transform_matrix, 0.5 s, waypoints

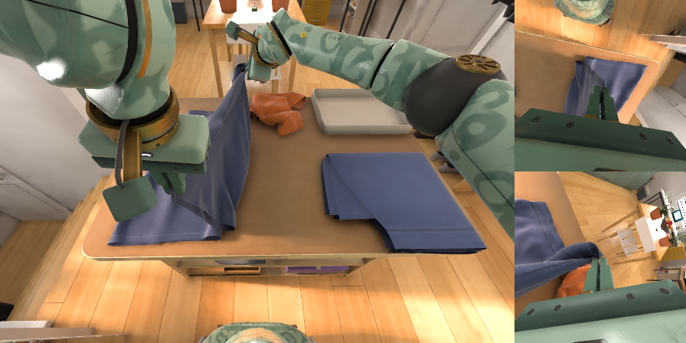R 779 22 181, 73 33 -60, 66 -15 73, 2. L 350 121 213, 8 11 -99, 1 99 11, 4. Base. Head 0 53. Camera 185 0 462, 61 0 -80, 0 -100 0
right matrix: -0.149 0.665 0.732 0.779 0.933 -0.151 0.327 0.022 0.328 0.732 -0.598 0.181; gripper: 0.002
left matrix: -0.997 0.006 0.081 0.350 0.014 0.994 0.106 0.121 -0.079 0.107 -0.991 0.213; gripper: 0.004
base: 0.000 0.000 0.000
head: 0.001 0.919

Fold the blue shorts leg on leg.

right matrix: -0.149 0.661 0.735 0.781 0.933 -0.153 0.327 0.025 0.329 0.735 -0.593 0.181; gripper: 0.003
left matrix: -0.997 0.005 0.078 0.349 0.014 0.994 0.113 0.130 -0.077 0.113 -0.991 0.213; gripper: 0.006
head: 0.001 0.918
